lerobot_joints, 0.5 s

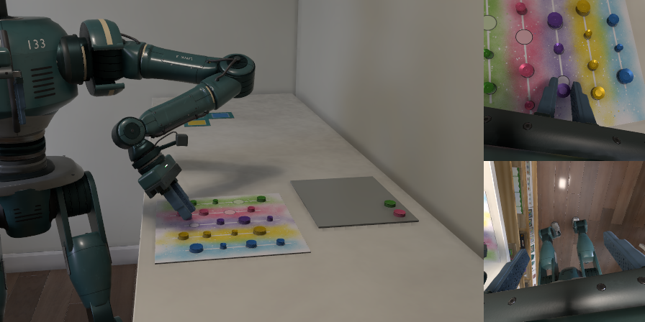R joints 113 28 -85 112 -65 96 -94, 347 -61 281, 0 0 -100, 0 -100 0, 110. L joints 79 60 -111 137 -141 100 137, 348 303 37, 35 47 -81, 80 -60 0, 20. Torso joints 420. Base. Camera 1334 -53 510, -85 42 -33, 45 90 0
{"right_j1.pos": 113.3, "right_j2.pos": 27.9, "right_j3.pos": -85.4, "right_j4.pos": 111.9, "right_j5.pos": -65.0, "right_j6.pos": 96.2, "right_j7.pos": -93.7, "right_grip.pos": 100, "left_j1.pos": 79.4, "left_j2.pos": 59.6, "left_j3.pos": -110.7, "left_j4.pos": 137.0, "left_j5.pos": -140.9, "left_j6.pos": 100.3, "left_j7.pos": 136.7, "left_grip.pos": 18, "t1.pos": 419.6, "forward.pos": 0.0, "left.pos": 0.0, "turn_left.pos": 0.0}

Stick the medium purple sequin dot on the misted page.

{"right_j1.pos": 113.3, "right_j2.pos": 27.8, "right_j3.pos": -85.4, "right_j4.pos": 111.9, "right_j5.pos": -65.0, "right_j6.pos": 96.2, "right_j7.pos": -93.7, "right_grip.pos": 100, "left_j1.pos": 79.2, "left_j2.pos": 60.9, "left_j3.pos": -113.3, "left_j4.pos": 133.8, "left_j5.pos": -143.4, "left_j6.pos": 95.9, "left_j7.pos": 135.2, "left_grip.pos": 27, "t1.pos": 419.3, "forward.pos": 0.0, "left.pos": 0.0, "turn_left.pos": 0.0}
